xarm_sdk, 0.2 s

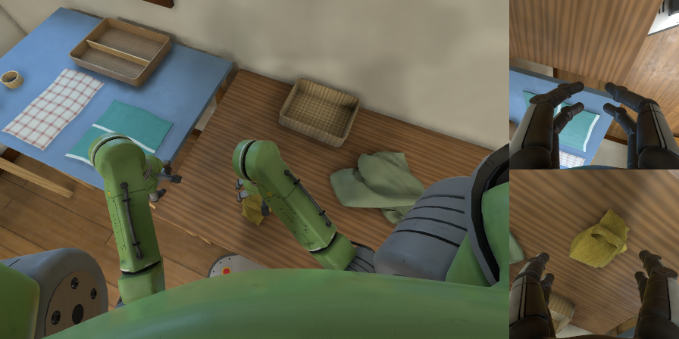R 321 -68 120, 10 -11 -99, 1 99 -11, 126, tips 18 -74 146, 18 74 146, -18 74 146, -18 -74 146. L 377 225 144, 20 5 -98, -92 34 -17, 30, tips 18 23 146, 18 -23 146, -18 -23 146, -18 23 146. Base. Head -8 66. Camera 90 -8 797, 40 -6 -91, -14 -99 0
right.set_servo_cartesian([321.4, -68.2, 120.0, -173.9, 6.0, 180.0])
right.set_gripper_position(850)
right.move_thumb(18.5, -74.1, 146.4)
right.move_index(18.4, 74.4, 146.1)
right.move_middle(-18.4, 73.9, 146.3)
right.move_ring(-18.4, -74.1, 146.3)
left.set_servo_cartesian([377.0, 224.6, 144.2, -170.1, 6.5, -109.3])
left.set_gripper_position(199)
left.move_thumb(18.3, 22.7, 146.4)
left.move_index(18.4, -22.8, 146.1)
left.move_middle(-18.4, -23.5, 146.2)
left.move_ring(-18.4, 22.8, 146.1)
base.move(0.0, 0.0, 0.0)
head.move(-8.0, 66.0)

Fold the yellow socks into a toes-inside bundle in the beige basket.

right.set_servo_cartesian([322.8, -70.2, 113.9, -176.0, 5.2, 171.8])
right.move_index(18.4, 74.3, 146.2)
right.move_middle(-18.4, 73.8, 146.4)
right.move_ring(-18.4, -73.6, 146.5)
left.set_servo_cartesian([376.9, 224.7, 144.2, -170.2, 6.5, -109.3])
left.set_gripper_position(200)
left.move_index(18.4, -22.7, 146.2)
left.move_middle(-18.4, -23.6, 146.2)
left.move_ring(-18.4, 23.6, 146.2)
base.move(0.1, 0.1, 0.0)
